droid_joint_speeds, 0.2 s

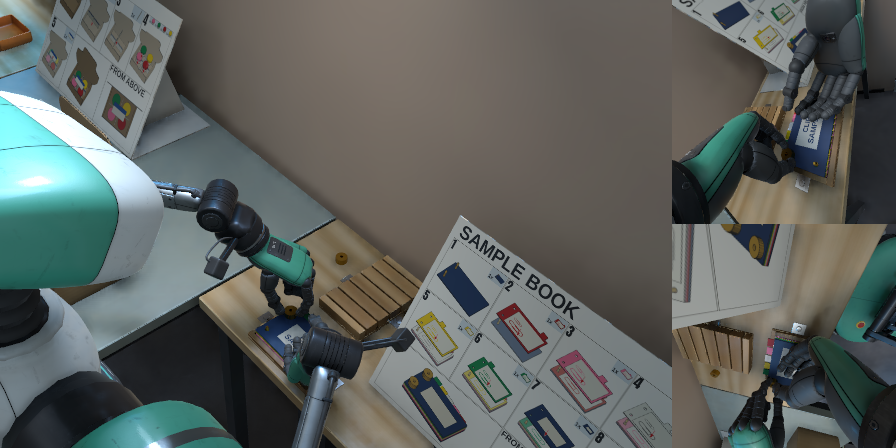R joints 16 5 -28 110 26 -80 153, 478 55 64, 48 84 -26, -12 -23 -97, 17, tips 15 31 125, 21 63 125, 4 63 125, -12 63 121, -28 65 110. L joints 60 57 -71 108 66 -45 0, 492 129 39, 1 -1 -100, -64 76 -2, 7, tips 16 -32 124, 15 -64 126, 6 -44 65, -10 -40 58, -22 -40 52. Torso joints 220. Base. Camera -54 -510 1000, 52 52 -68, 73 -68 4

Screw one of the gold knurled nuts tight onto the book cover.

[0.00, 0.00, 0.00, -0.01, 0.00, 0.01, -0.01, 0.81, 0.000, 0.000, 0.000, 0.000, 0.000, 0.000, 0.000, 0.000, 0.000, 0.000, 0.000, 0.000, 0.000, 0.000, 0.000, -0.79, -0.27, 0.70, 0.42, -1.89, -0.88, 2.40, 0.91, 0.001, 0.009, 0.000, 0.002, -0.006, 0.001, 0.000, 0.000, 0.000, 0.000, 0.000, 0.000, 0.000, 0.000, 0.000, 0.003, 0.000, 0.000, 0.00]
